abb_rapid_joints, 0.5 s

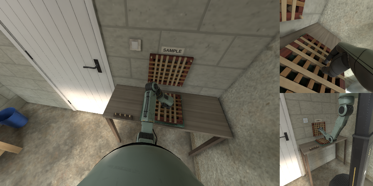R joints 7 25 89 -43 -109 79, 608 -204 59, 3 -6 -100, -20 -98 5, 5, tips 19 40 148, 21 74 150, 8 54 76, -14 52 67. Torso joints 619. Base. Head 1 49. Camera 108 2 796, 65 1 -76, 2 -100 0
MoveAbsJ [7.2,24.6,89.1,-42.9,-108.9,78.8], vmax, fine, tool0;
g_MoveTo 4.7;
Set_thumb [19.2,40.1,148.5];
Set_index [21.3,74.1,149.9];
Set_middle [8.1,53.8,75.5];
Set_ring [-13.9,52.1,67.0];
Set_torso [618.8];
Set_base [0.0,0.0,0.0];
Set_head [1.3,49.1];

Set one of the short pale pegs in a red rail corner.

MoveAbsJ [1.8,15.9,109.3,-39.0,-105.9,56.1], vmax, fine, tool0;
g_MoveTo 7.2;
Set_thumb [19.2,36.9,148.5];
Set_index [20.3,74.6,149.9];
Set_middle [8.1,52.8,86.0];
Set_ring [-13.8,48.1,78.5];
Set_head [1.3,49.2];
